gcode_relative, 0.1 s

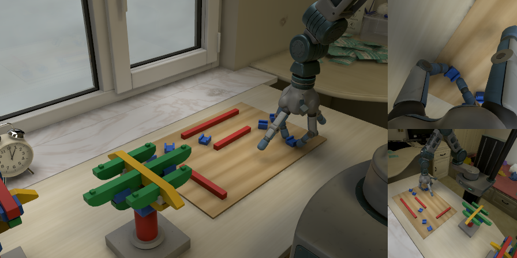R 414 -236 30, 0 1 -100, 99 -14 0, 33, tips 0 -26 158, 124 0 139, 0 26 157, -124 0 138. Base. Camera -33 565 568, 63 -59 -51, -68 -73 1

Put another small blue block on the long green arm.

G91 G1 X0.0 Y-0.1 Z-1.4 A0.0 B0.0 C0.0 S23.9
M100 (thumb) 0.0 1.0 0.0
